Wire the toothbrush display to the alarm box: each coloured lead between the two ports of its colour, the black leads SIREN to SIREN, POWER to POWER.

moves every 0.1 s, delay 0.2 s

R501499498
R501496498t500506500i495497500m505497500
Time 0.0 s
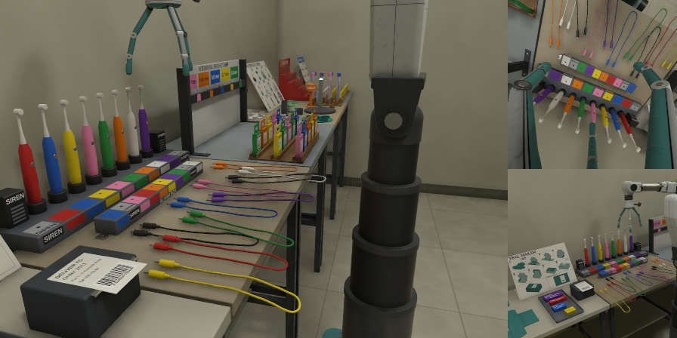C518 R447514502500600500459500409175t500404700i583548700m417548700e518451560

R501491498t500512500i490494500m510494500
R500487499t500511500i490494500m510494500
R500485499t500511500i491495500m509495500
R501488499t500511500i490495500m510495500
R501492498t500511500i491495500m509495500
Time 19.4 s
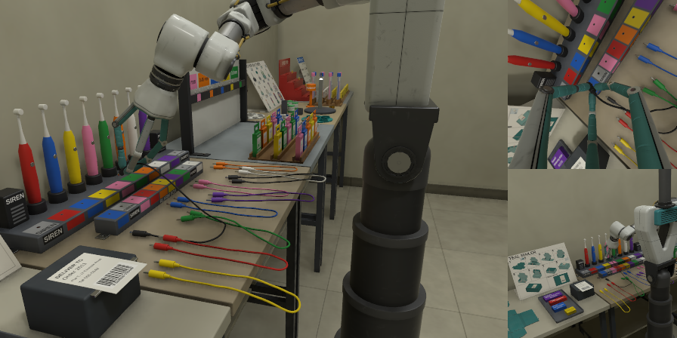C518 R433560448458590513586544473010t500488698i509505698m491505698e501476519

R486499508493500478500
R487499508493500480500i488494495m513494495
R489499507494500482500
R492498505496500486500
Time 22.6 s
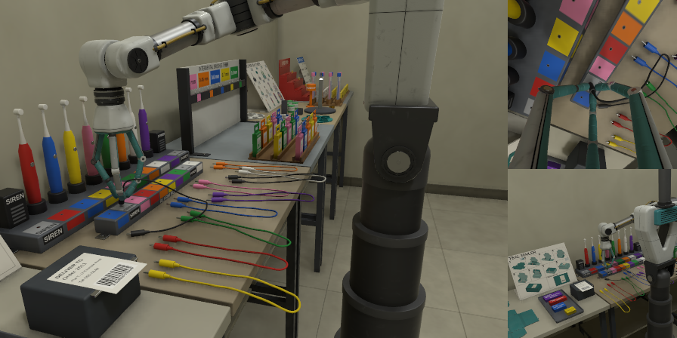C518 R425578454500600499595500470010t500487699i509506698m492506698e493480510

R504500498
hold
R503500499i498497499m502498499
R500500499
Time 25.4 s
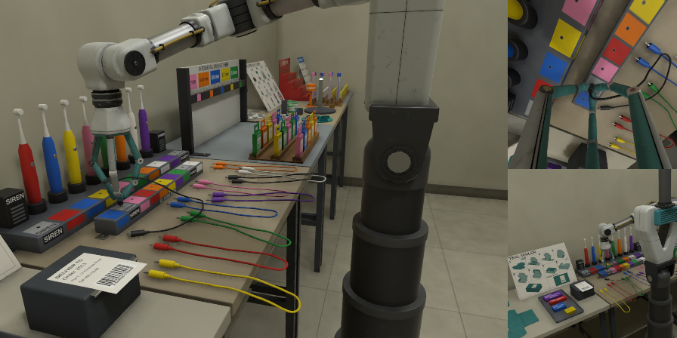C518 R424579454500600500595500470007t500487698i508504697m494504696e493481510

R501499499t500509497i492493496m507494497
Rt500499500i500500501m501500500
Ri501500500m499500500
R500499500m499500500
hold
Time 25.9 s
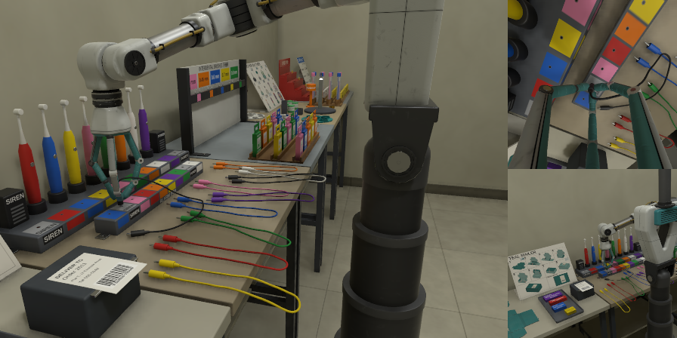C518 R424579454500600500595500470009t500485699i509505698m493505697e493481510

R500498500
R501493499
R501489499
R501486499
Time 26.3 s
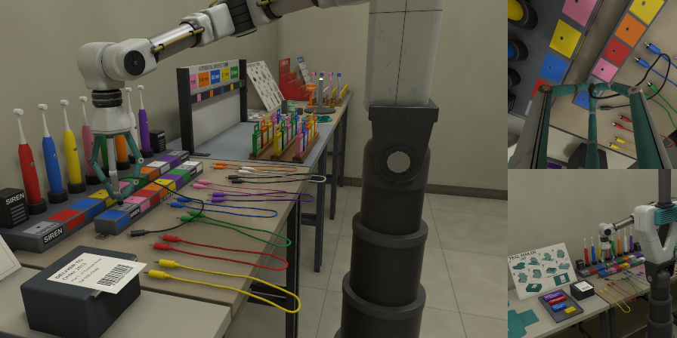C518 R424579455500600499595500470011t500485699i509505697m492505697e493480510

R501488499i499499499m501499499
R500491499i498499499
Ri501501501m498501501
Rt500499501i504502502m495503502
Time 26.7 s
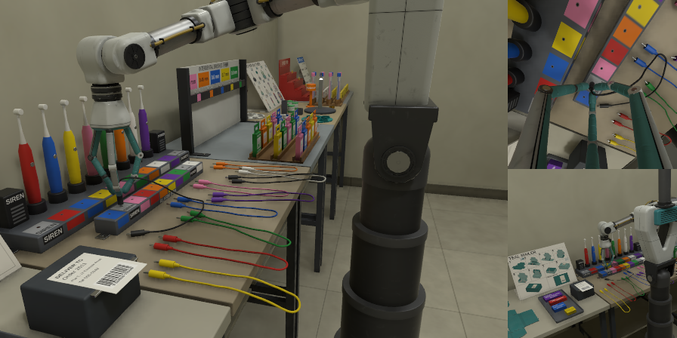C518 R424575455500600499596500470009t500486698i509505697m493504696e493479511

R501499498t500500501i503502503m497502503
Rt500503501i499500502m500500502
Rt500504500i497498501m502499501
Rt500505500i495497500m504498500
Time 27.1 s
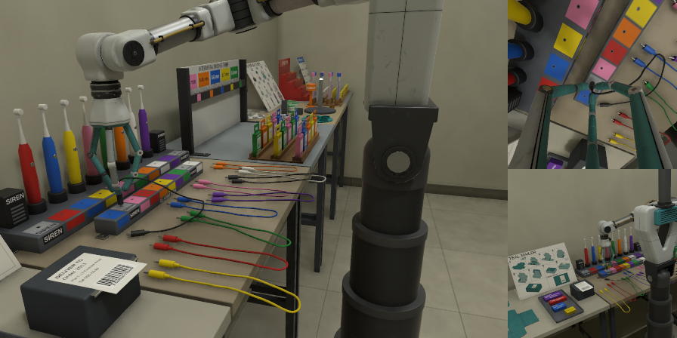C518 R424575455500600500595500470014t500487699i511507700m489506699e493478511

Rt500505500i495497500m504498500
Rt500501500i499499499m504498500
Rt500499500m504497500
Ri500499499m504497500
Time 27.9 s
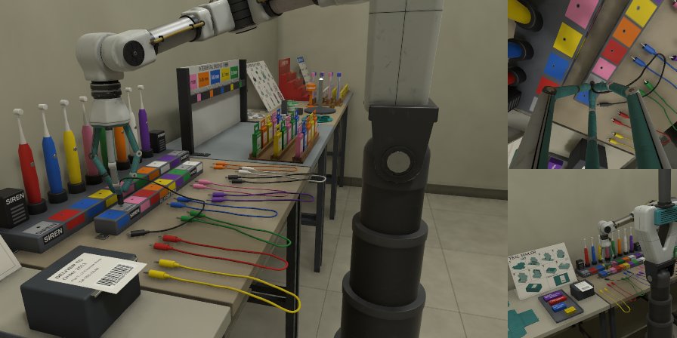C518 R424575454500600499595500470003t500491699i508504699m496502699e493478511

R501500499
R501502499
R501505499
R501509499i489492495m508495496
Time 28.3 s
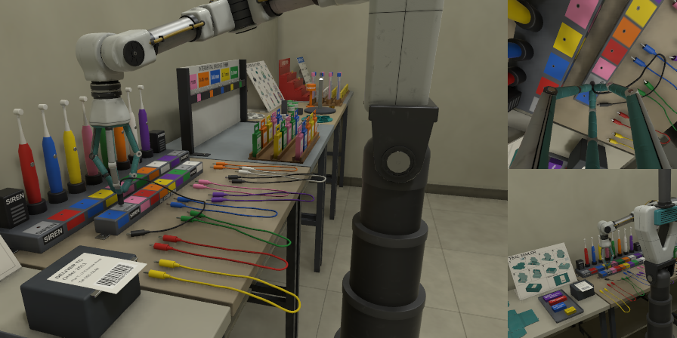C518 R424575455500600500595500470002t500492699i507505700m496503699e493479511

R502513498t500509497i487491495m509494496
R502515498t500510496i486491494m511493495
R502514499t500511496i485490494e499504498
R502513500
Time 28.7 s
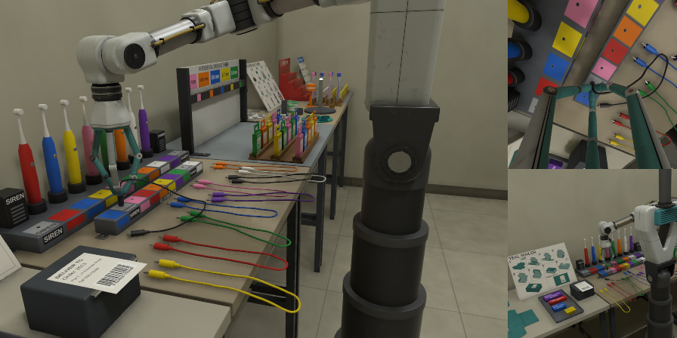C518 R424577454500600499595500470001t500492699i507505699m496503698e493480510

R502514500i485490494
hold
hold
R502510501
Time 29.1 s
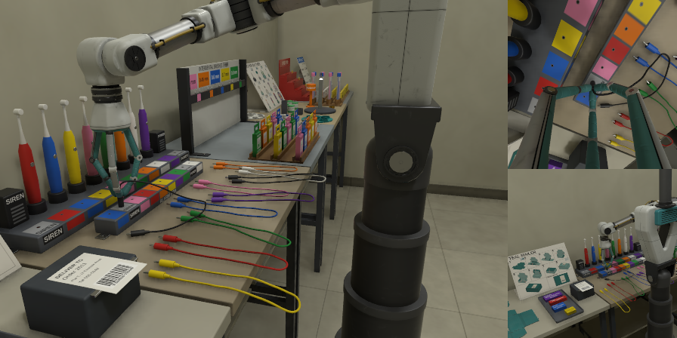C518 R424577454499600500596501470001t500493699i507506699m497503698e493479510

R502506501
R502504501
R502504501
R502504501
hold
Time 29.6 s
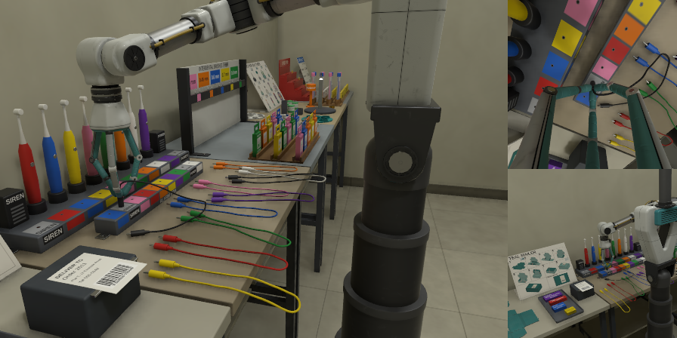C518 R424577454500600499596500470001t500493699i507506699m496503698e493479510

hold
R502501501t500508497i487491495m509494496
R502499501t500501499i495496498m501498499
Rt500493501i505501500m492504501
R501499500t500491501i508503500m490506501
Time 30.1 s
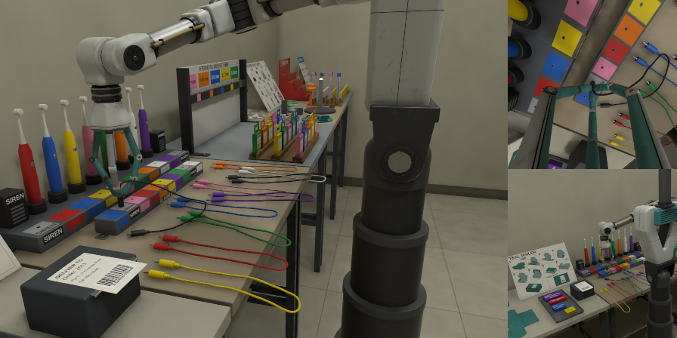C518 R424577454500600499596500470002t500492699i507506699m496503698e493479510

Rt500491501i509503501m490506501
Rt500496501i504502501m496503501
Rt500499500m499500500
R501497498t500501500
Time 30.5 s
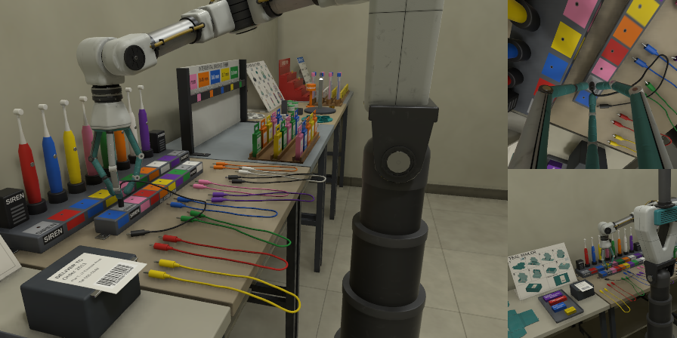C518 R424577455500600499595500470022t500482700i515508699m485509699e493479511

R501493499
R501486499500500501500
R501473499500499502500
R502460499500498503500
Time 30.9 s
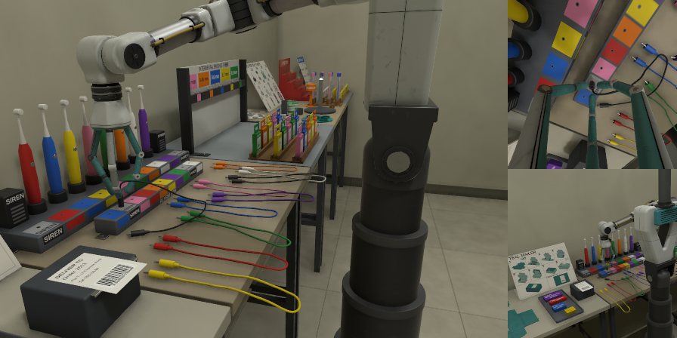C518 R424575454500600499596500470022t500483700i515509700m485508699e493478511

R503448498500497504500
R507443496499496505500e511472515
R516451492500493509500
R525464486500489512500
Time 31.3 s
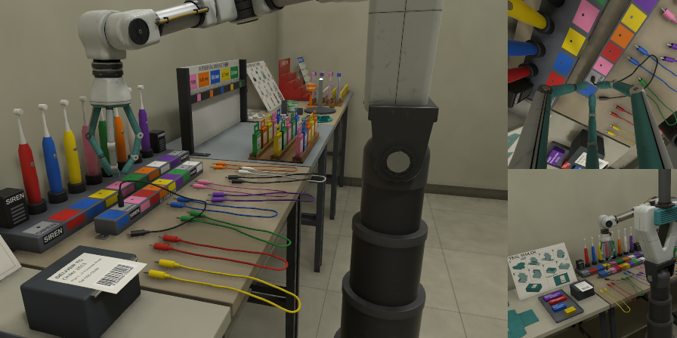C518 R425557454494600499596505474022t500483700i515509700m485508699e496470515

R534483482500487515500
R536495481500486516500
R538503480499486516500
R537506480499486517500
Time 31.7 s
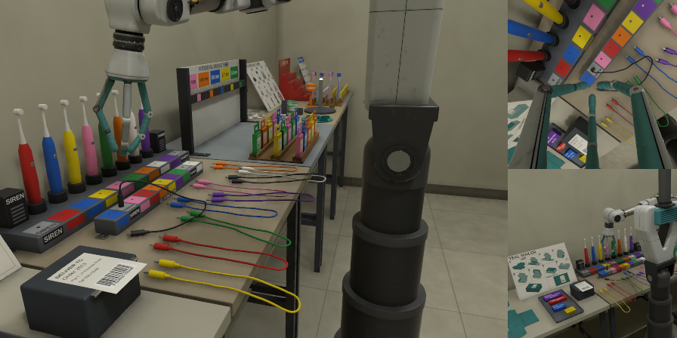C518 R434551449479598498597521487022t500483700i515509700m485508699e504468523

R537511480500487517500
R535518481500487517500
R531529483501487517500
R526540486501488517500
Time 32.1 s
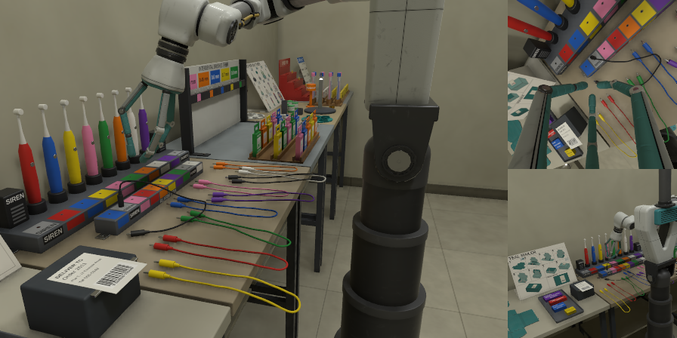C518 R445554443460591493592540502022t500483700i515509700m485508699e513475529

R521546489501490516500
R516547491501491514500
R511538494501494511500
R508526495501496508500
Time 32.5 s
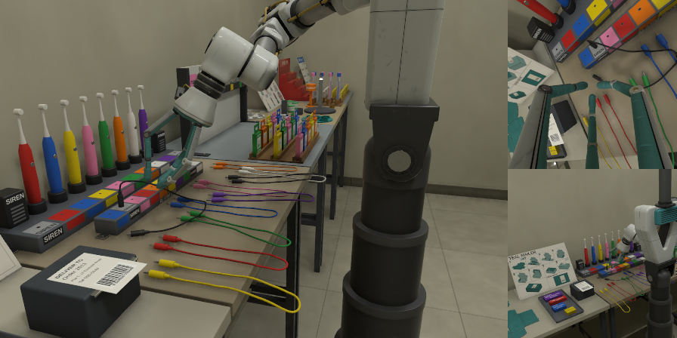C518 R451568439445583488582556514022t500483700i515509700m485508699e521492531

R504513497
hold
R500501499
hold
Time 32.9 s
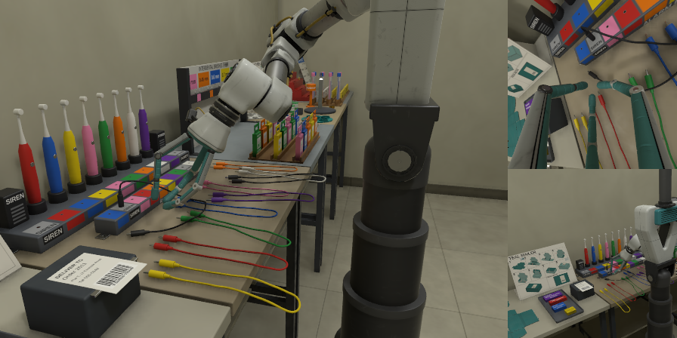C518 R453575438440579486577561517022t500483700i515509700m485508699e525498530

hold
hold
R497502498500499500500
R492507498
R484516498500498500500e494500497
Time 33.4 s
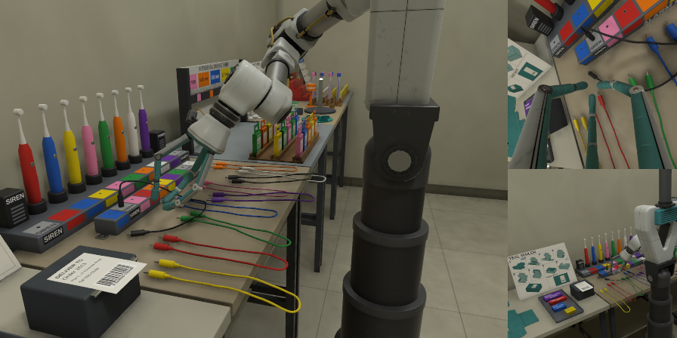C518 R453575438440579486577561517022t500483700i515509700m485508699e525498530

R477523498500497500500
R474527498
R475526498500497501500
R481521498
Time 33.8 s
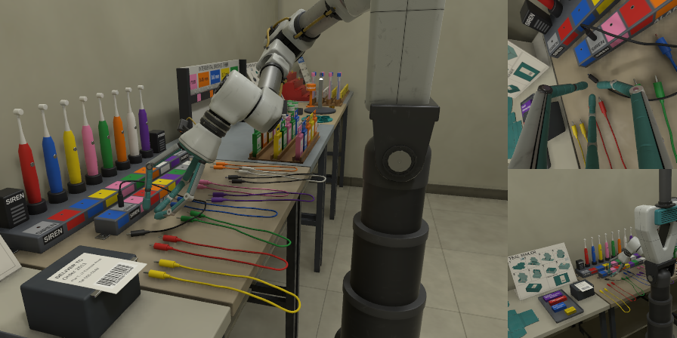C518 R446583437441579484576561519022t500483700i515509700m485508699e522499528

R487516497
R492512497
R495510498
R497506498
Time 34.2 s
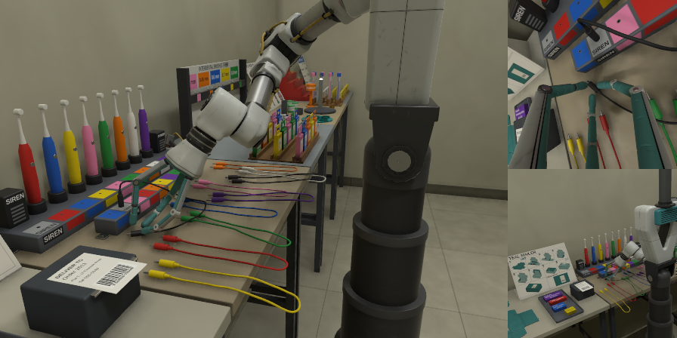C518 R440589436440579483576562521022t500483700i515509700m485508699e519502525

hold
Ri500501500
Rt500504500i497500500m502500501
Rt500506500i495499500m503499501
Ri496499500m504498500
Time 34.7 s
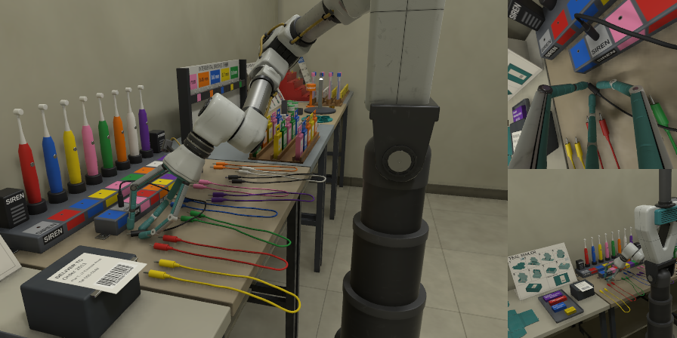C518 R439591436440578483576562521021t500483700i515507699m485508699e519503524

Rt500504498i495497498m505498498
Rt500500499i499500500m502500500
Ri499500500m502500500
Rt500502500i496499499m504499499
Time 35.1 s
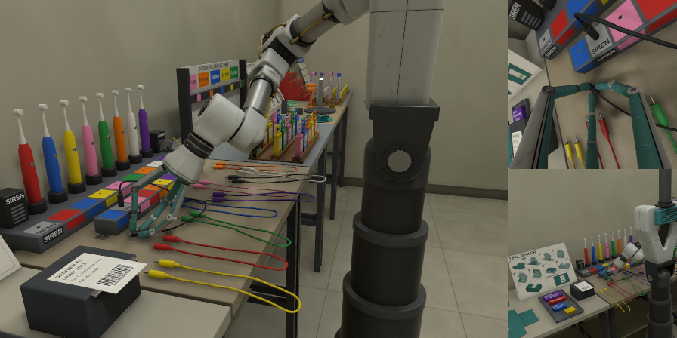C518 R439591436440578483576562521012t500489699i511506699m488506699e519503524

Rt500505499i493497498m507497498
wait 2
R500498499
R500494499t500502499m506498498
R501487499i495498498
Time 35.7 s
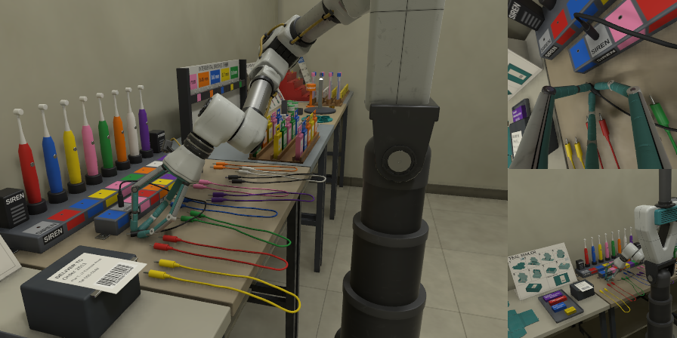C518 R439591436440578483576562521010t500491699i511505699m489505699e519503524

R501475499t500501500i495499498m505499498
R500466500500501500500i493498498m507498498
R498468502500507500500t500501500
R495477505501514501500
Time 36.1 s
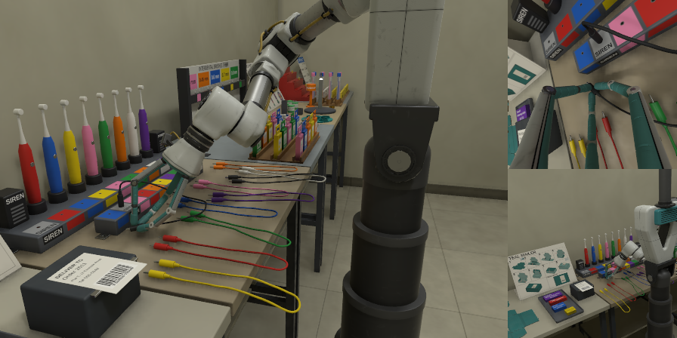C518 R439583437440578484576562520009t500491698i511505699m489505699e519499526

R494489507501520501500i494500498m506500498
R493497508501523501500t500499500i496501498m504500498
R492500509500523501500t500498501i496501499m503501499
R492501509500523502500t500499500i495499498m505499498
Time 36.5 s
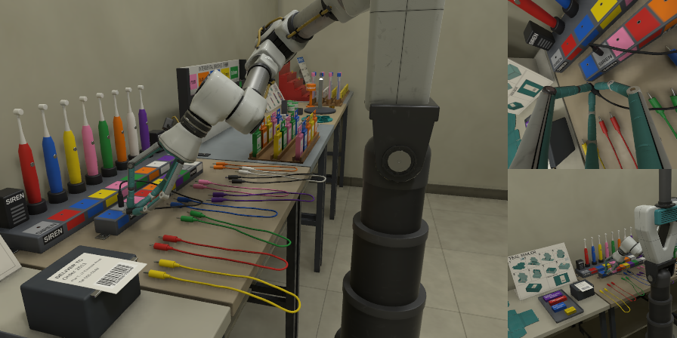C518 R437579440437578498578563502010t500491698i511506699m489506699e516501523

R492500509500522502500t500502499i494497498m506497498
R493500507501521502500t500503499
R494500506501516501500m507497498
R496500503501511501500e493504492
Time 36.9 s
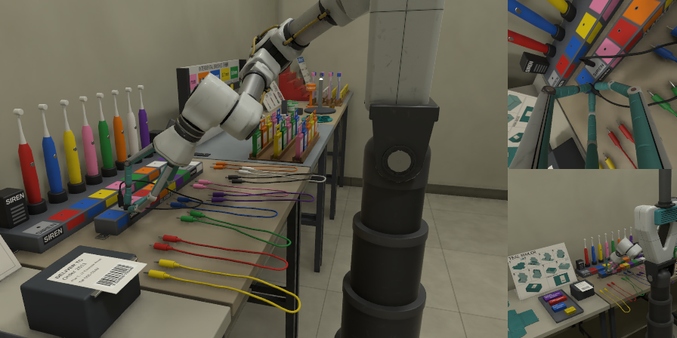C518 R434580445438577514575564482009t500492698i511505699m489505699e512506517

Ri493498498m507498498
R500499500500503500500
R501499500500501500500
hold
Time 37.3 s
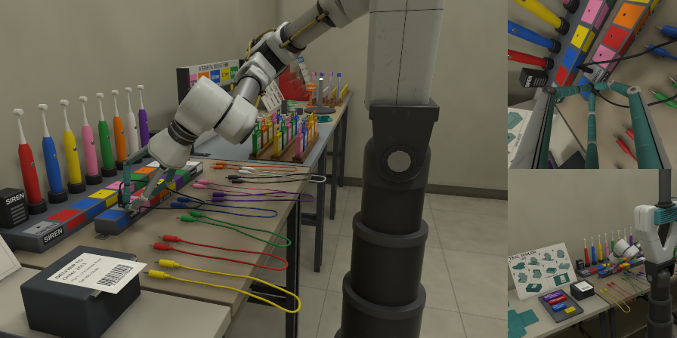C518 R433580446438576519573564477009t500492698i511505699m489505699e510508515

hold
R498502499t500502499i492498497m508498497
R496505500t500503499i491497497m509498497
R496506500i490497497m509497497
R499506500i492497497m508497497
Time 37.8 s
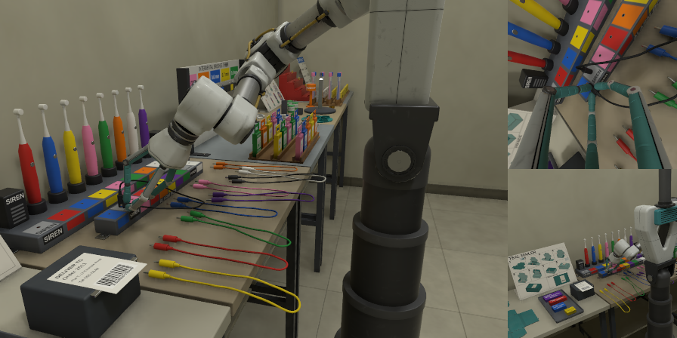C518 R433580446438576519573564477008t500492698i511505699m489505699e510508515

R501504499t500501500i497499499m503499499
R502503498t500499500i501500500m499500500
R502503498t500498500i501501500m499501500
R502504498t500497500i502502500m499501500
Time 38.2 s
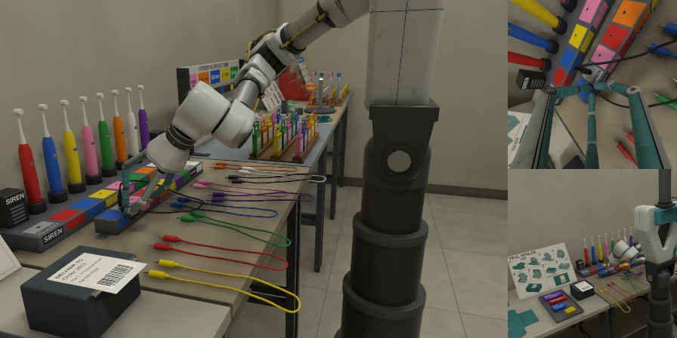C518 R432582447438576519573565477009t500492698i511505699m489505699e510508514

R503505499502500505500m499502500
R503505499503500510500m499501500
R504506498504500513500
R504506498504500514500
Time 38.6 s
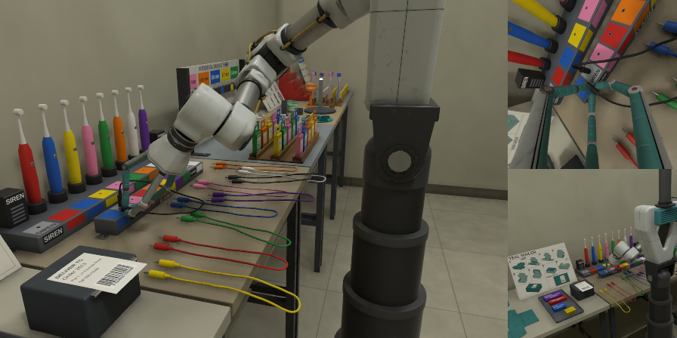C518 R432583446436574520571567478015t500488698i513506699m487507699e511511514

R503504498504500510500
hold
hold
R500501500t500498501i498500501m502500501
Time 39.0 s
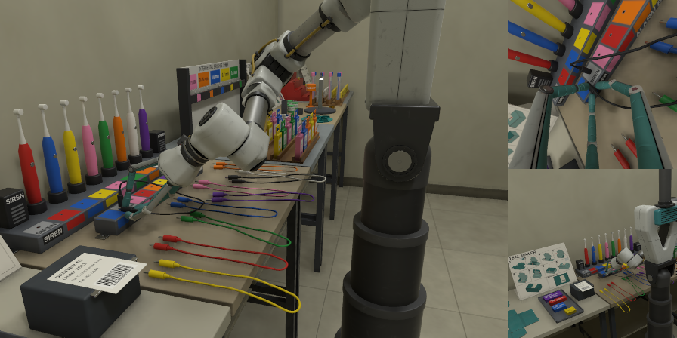C518 R433584446426563523560577481016t500487698i513507699m487507699e513515512

R500501500500500500500t500500501i498500499m502500499
Rt500505498i493496497m507497497
Ri493496497m507496497
Rt500506498
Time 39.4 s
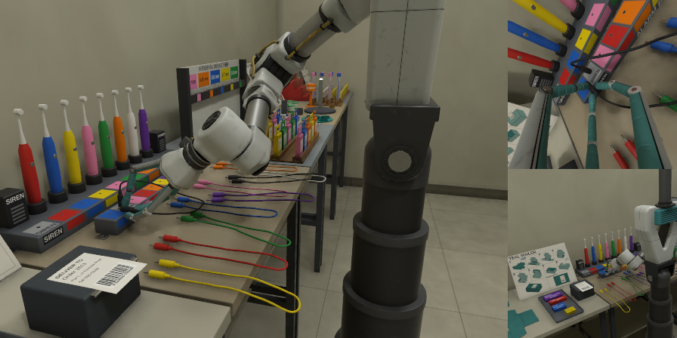C518 R432584446426563523560578481015t500485699i511506699m489506699e513515512

Rt500507499i493496498m507496498
Rt500508498i492495497m508496497
Rt500509497i490495496m509495496
R501499500t500510497i489494496m510494496
R501495499t500510497i488493495m511493496
R502490499
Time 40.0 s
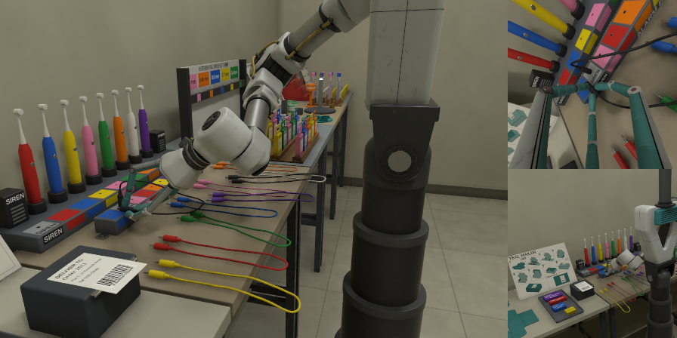C518 R432584446425563523560578481011t500487698i510506698m490505698e513515512

R502482498497502498500
R502474498494505496500i488493495m512494495
R502464498490508493500
R502456498487511491500e494481509
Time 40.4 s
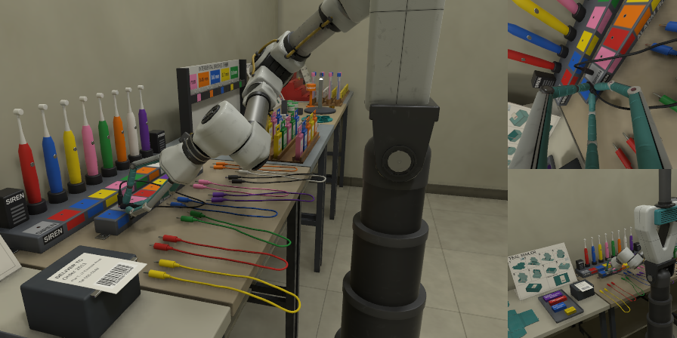C518 R433579446427565523561576478010t500488698i510505698m490505698e513513513

R502450498485513490500
R500450497485514489500
R494458494486514489500i487494495m512494495
R485468490487515489500
